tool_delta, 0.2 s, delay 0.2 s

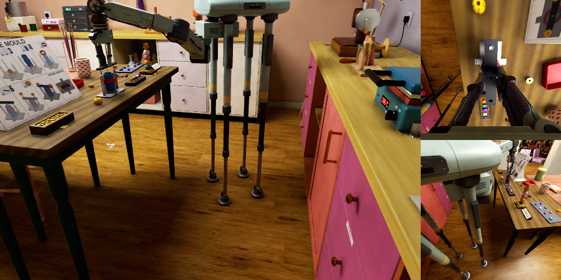R -489 270 1398, 0 100 1, -97 -1 23, 22. Base. Camera 1285, 0 43 90, 100 1 0

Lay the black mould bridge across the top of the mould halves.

R499500504500501500478 B500500500
